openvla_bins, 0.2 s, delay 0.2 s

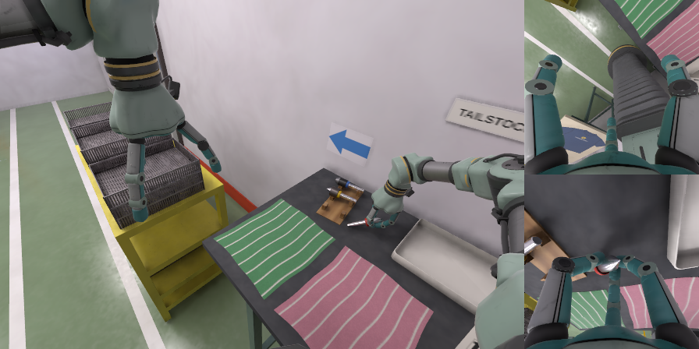R 389 163 806, -7 76 65, -13 64 -76, 14, tips 0 -20 145, 8 9 148, -7 11 147. L -158 4 388, 0 80 60, 92 -23 31, 142, tips 0 82 147, 71 -41 147, -71 -41 147. Base. Camera 670, 0 -80 -60

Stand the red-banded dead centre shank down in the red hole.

126 126 127 125 133 121 0 128 128 128 128 128 128 128 128 128 128 128 128 128 128 128 255 128 128 128 128 128 128 128 128 128 128 128 128
